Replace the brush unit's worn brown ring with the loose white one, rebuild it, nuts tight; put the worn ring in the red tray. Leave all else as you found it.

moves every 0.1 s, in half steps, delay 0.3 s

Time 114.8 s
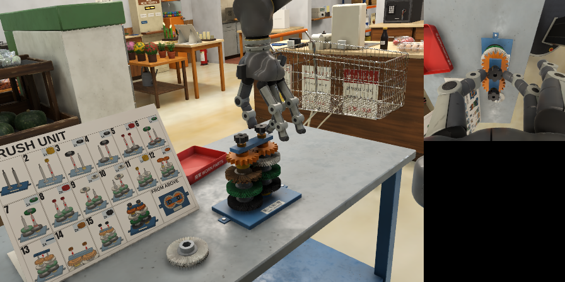C521 R525570476500600500566500425036t500470676i530599675m500529678r470597675e612461451

R501500498500516500500i500509493r500510492
R501500498500556500500
R500500500500590500500i500503498r500504497
R500500500500602500500
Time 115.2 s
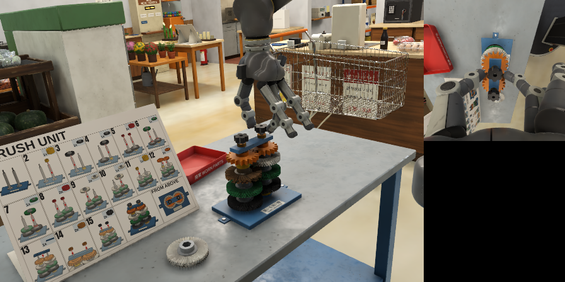C521 R525570476500600500566500425040t500467676i530619662m500531678r470618663e612461451

R502500501500604500500
R502500501500604500500i500501499
R500500500500602500500
R500500500500602500500
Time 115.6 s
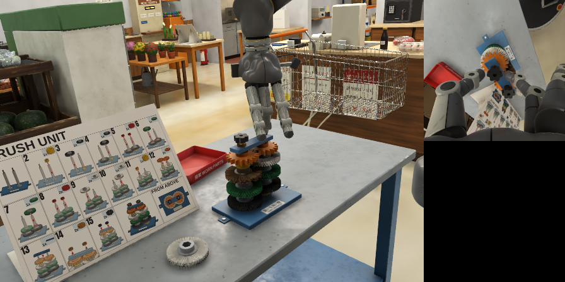C521 R525570476500600500503500400040t500467676i530623658m500531678r470625657e610459448

R500498500500600500500
R500498500500598500500
R500500500500598500500
R500500500500598500500
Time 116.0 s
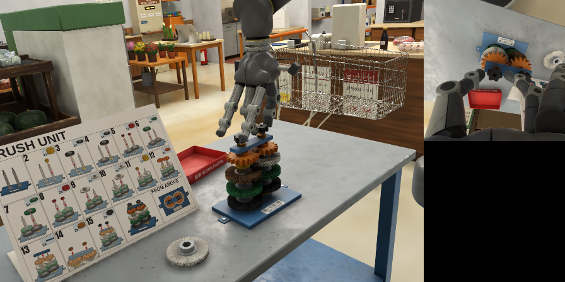C521 R525570476500600500438500421040t500467676i530623659m500531678r470625657e608458444

R501500498500598500500
R501500498500598500500
R500500500500598500500
R500500500500598500500
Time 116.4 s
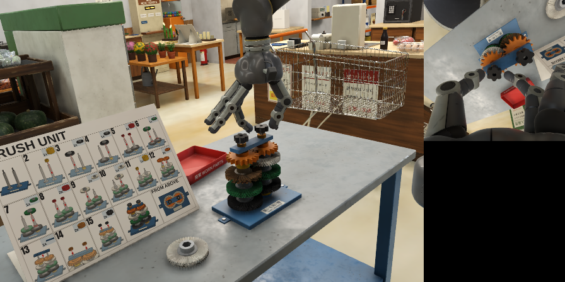C521 R525570476500600500401500486040t500467676i530623659m500531678r470625657e607458441

R500500500500598500500
R500500500502598501500
R500498500502598501500
R501498498500598500500
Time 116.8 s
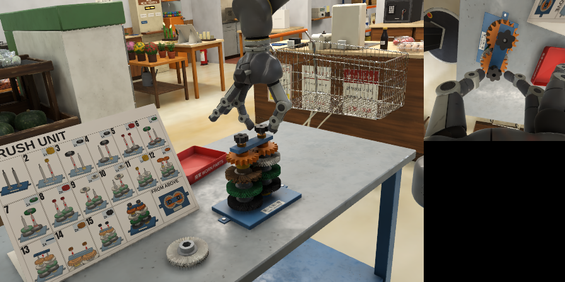C521 R525570476500600500424500565040t500467676i530623659m500531678r470625657e605458438

R500500500500598500500
R500502500500598500500
R500500500500598500500
R500500500500600500500
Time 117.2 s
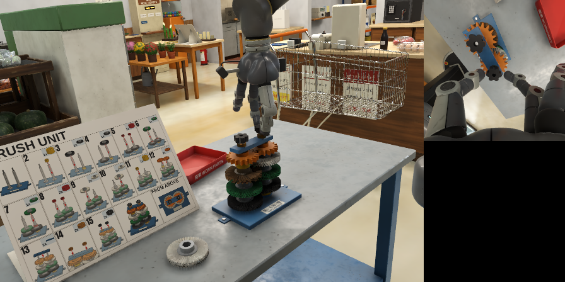C521 R525570476500600500490500600040t500467676i530623659m500531678r470625657e604457435

R500500500502598501500
R500500500502598501500e501500496
R502500501500598500500
R502500501500592500500
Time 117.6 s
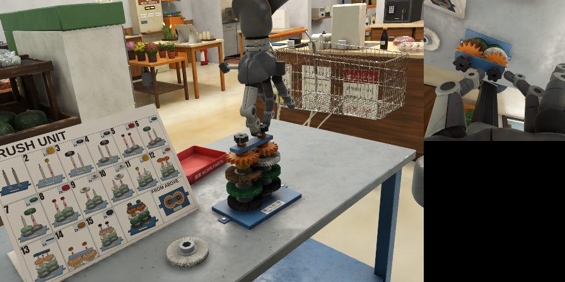C521 R525570476500600500554500584040t500467676i530623659m500531678r470625657e602457433

R500500500500556500500
R501500498500518500500
R500500500500502500500
hold
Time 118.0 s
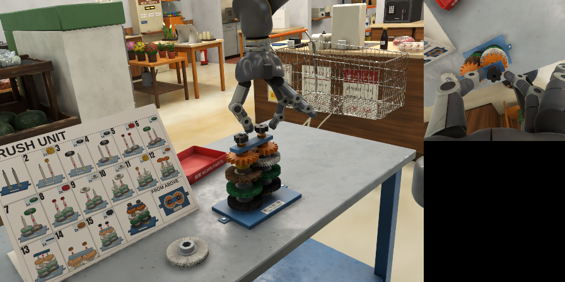C521 R525570476500600500598500521040t500467676i530623659m500531678r470625657e602457432

Rt500504500m500496500
Rt500505500m500490500
Rt500505500m500490500
Rt500505500m500495500
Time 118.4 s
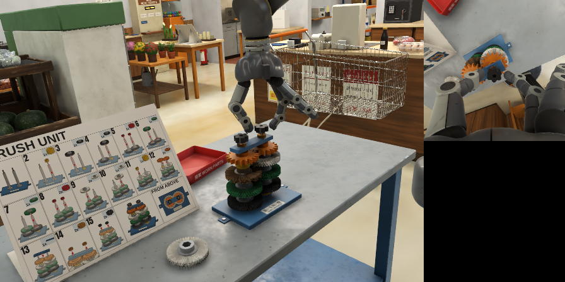C521 R525570476500600500599500517040t500467676i530623659m500531678r470625657e602457431

Rt500505500m500501500
Rt500502499m500495498
Rt500507497i500499501m500486495r500497503
Rt500512496i500495504m500477492r500493506
Rt500513495i500491507m500476491r500491508
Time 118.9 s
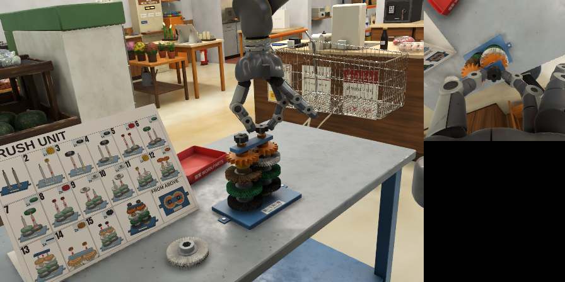C521 R525570476500600500598500518029t500473676i530623659m500526678r470625657e602457431

Ri500491507r500492506
R500498500500492500500t500513495i500492506m500478492r500492506
R500498500500458500500i500492505r500493505
R500498500500420500500i500492505r500497502
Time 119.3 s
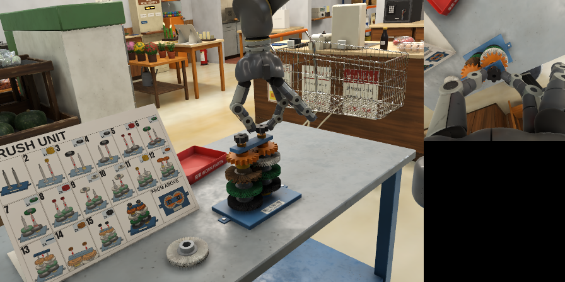C521 R525570476500600500598500518026t500474675i530618663m500523678r470619662e602457431

R500498500500404500500i500492505
R500498500500400500500i500492505r500501499
R500498500499400502500
R501498498499402502500
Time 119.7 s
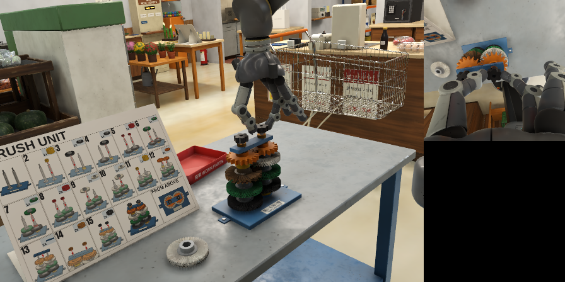C521 R525570476500600500583499556026t500474675i530607670m500523678r470606671e602457432

R501498498500402500500
R501498498500400500500
R502498501500402500500
R502498501500402500500
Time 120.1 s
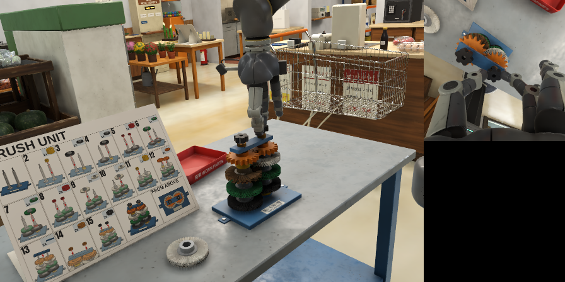C521 R525570476500600500522500598026t500474675i530600674m500523678r470603673e604457434

R502498501498400499500
R502498501498402499500
R502498501500402500500
R503498503500400500500
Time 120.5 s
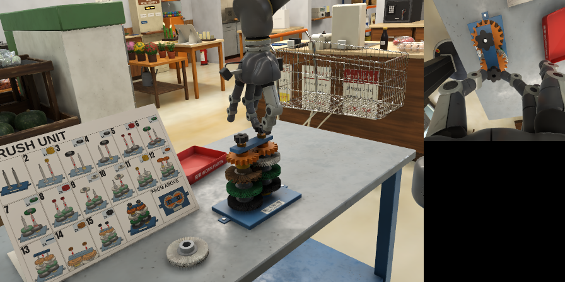C521 R525570475500600500448500585026t500473675i530600675m500523678r470603674e605457436

R503498503500402500500
R503498503500402500500
R502498504501400498500
R502498504501402498500
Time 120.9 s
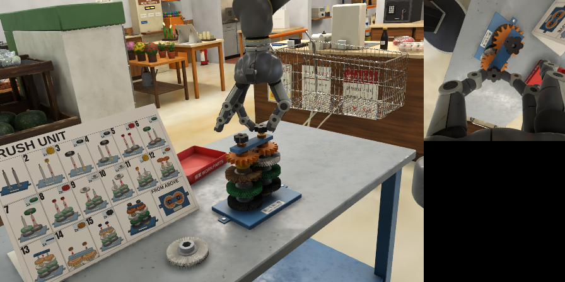C521 R525570475500600500403500526026t500473675i530600675m500523678r470603674e606458439

R502498504500402500500
R502498504500400500500
R499498504500400500500
R499498504500400500500
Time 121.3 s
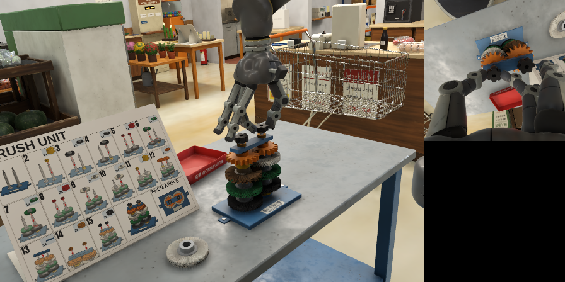C521 R525570475500600500412500452026t500474675i530600675m500523678r470603674e607458441

R499498504502398501500
R499498504502396501500e511506522
R499498504501396498500
R500500503501398498500
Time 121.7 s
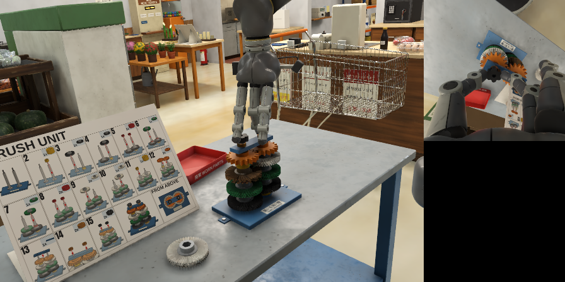C521 R525570475500600499470499404026t500474675i530600675m500523678r470603674e609459445

R499498502502398501500
R499498502500428500500
R499496502500470500500
hold
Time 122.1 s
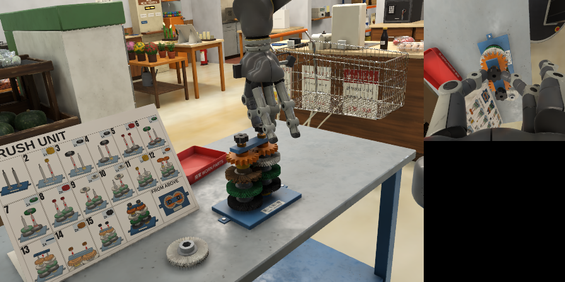C521 R525570475501600500539500408026t500474675i530600675m500523678r470603674e611460449

hold
hold
R502470504500506500500
R511444509500516500500
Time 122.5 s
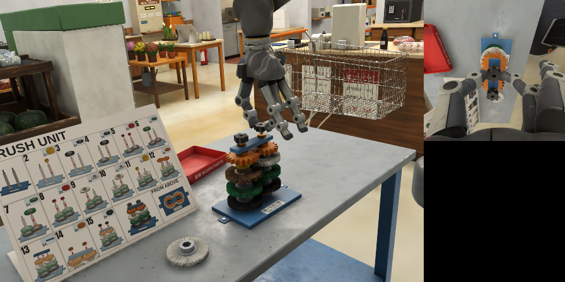C521 R525569475500600500567500426026t500474675i530600675m500523678r470603674e612461451

R539448519500548500500
R565468535500580500500
R577486542500598500500
R581496543500604500500
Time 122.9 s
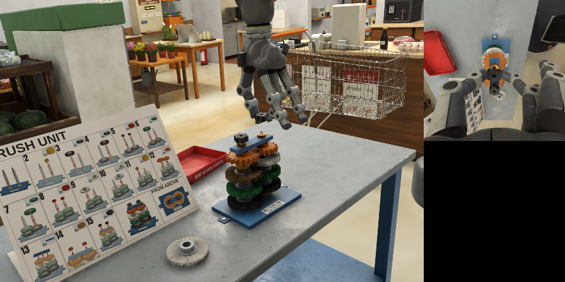C521 R526563476500600500562500422026t500474675i530600675m500523678r470603674e614459448

R578506543500602500500
R577512542498602499500
R571522540498604499500
R568530537501604498500
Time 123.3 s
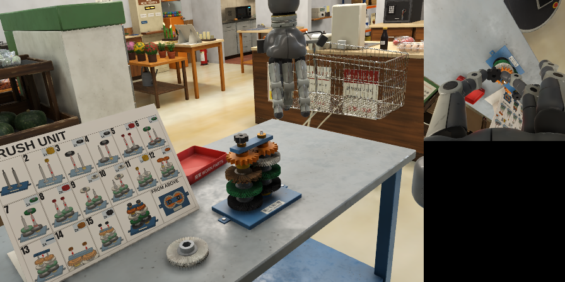C521 R544559486499600501488500401026t500474675i530600675m500523678r470603674e621454437

R563542533501602498500
R557550531500602500500
R551560529500602500500
R548566526500600500500
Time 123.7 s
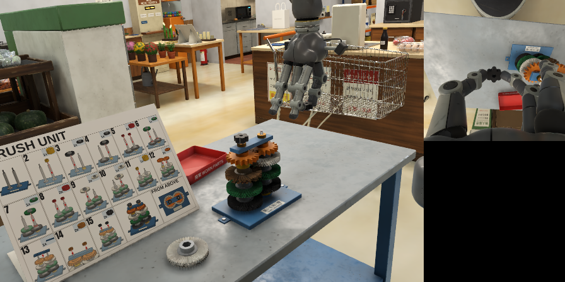C521 R559565495500600500420500440026t500474675i530600675m500523678r470603674e624453433

R545570524501598498500
R545572524501598498500
R543572523502598501500
R543572523502598501500
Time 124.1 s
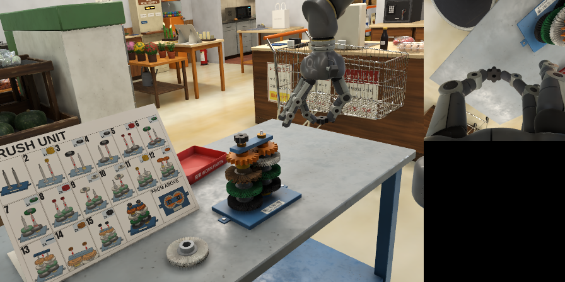C521 R571578501500600500401500513026t500474675i530600675m500523678r470603674e624454438

R543576523501598498500
R542582524501596498500
R532584518502572501500
R518582510502540501500e487530554
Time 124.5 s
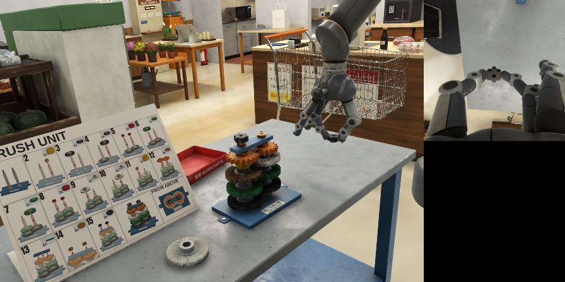C521 R580595506500600500437501578026t500474675i530600675m500523678r470603674e622457447

R507564504503518500500e487526544
R502544501e488518527
R498522499e493508512
Re497502503
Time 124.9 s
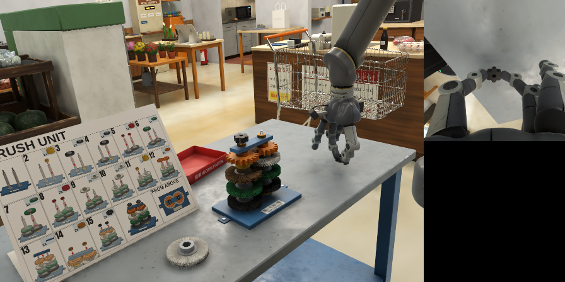C521 R586613510501600499479501598026t500474675i530600675m500523678r470603674e617463459

hold
hold
hold
hold
R500502500
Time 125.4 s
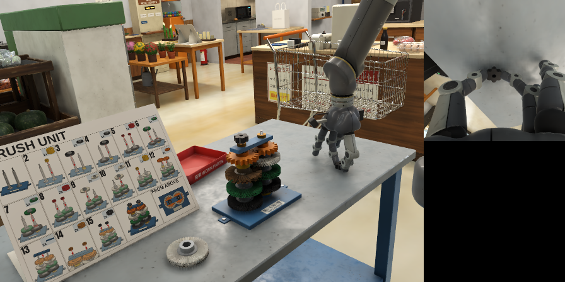C521 R586617510501600500480500598026t500474675i530600675m500523678r470603674e616466463

hold
R500502500
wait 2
R500502500499502502500t500508498m500485495r500504498
Rt500502499m500496499r500501499
R500502500500500500500t500499500m500501500r500499500
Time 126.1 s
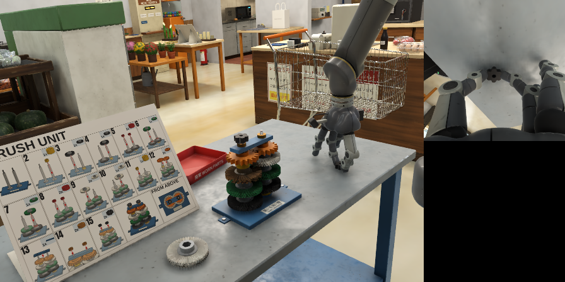C521 R586617510501600500480500598026t500474675i530600675m500523678r470603674e616466463

Rt500498500m500502500r500499501
Rt500497500m500503500
R500502500t500495500i500503498m500506500r500503499
Rt500494500i500513492m500507500r500511492
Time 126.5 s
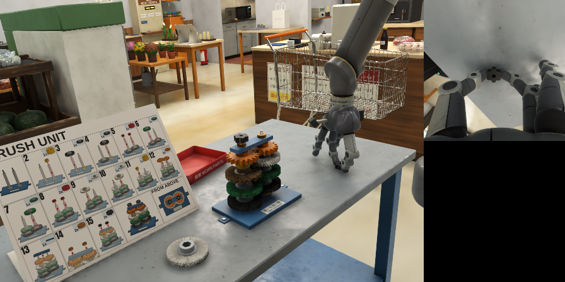C521 R586617510500600500480500598029t500472675i530600675m500524678r470602673e616466463

Rt500497500i500515491m500505500r500510493
Ri500515490r500515489
Ri500510492r500514489
Ri500505496r500509493
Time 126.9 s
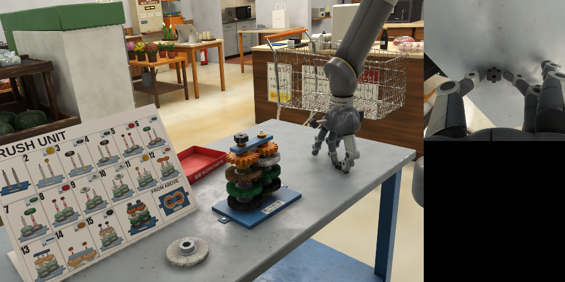C521 R586617510500600500480500598040t500467675i530607670m500530678r470607671e616466463

Rt500499500i500505496r500505496
R500492500i500505496r500505496
R498466499i500505496r500505496
R492438494500508500500i500504496r500505495
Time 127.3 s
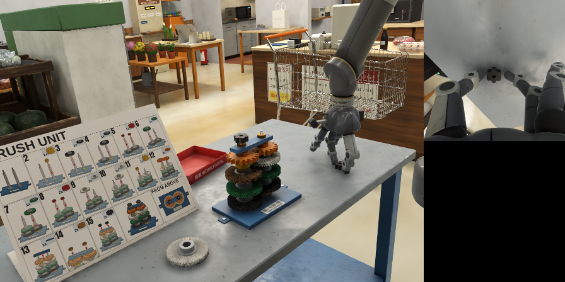C521 R586617510500600500480500598042t500467675i530618663m500532678r470617664e616466463

R473420483500530500500
R452418471500550500500i500504497r500504496
R434424461498568499500i500503497
R427432456498578499500i500504496r500505496
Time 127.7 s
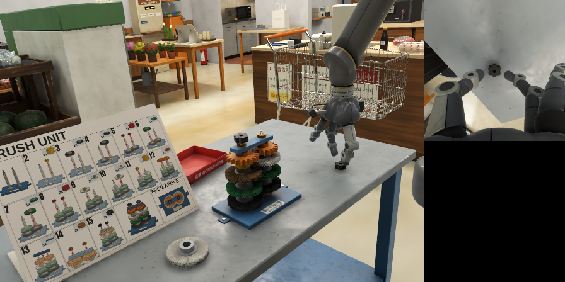C521 R586610509500600500483500599042t500466675i530622660m500532678r470621660e617463458

R423434455500582500500i500502498r500505496
R423434452499582502500i500501499
R423434452499580502500r500501499
R421434454499580502500r500501499
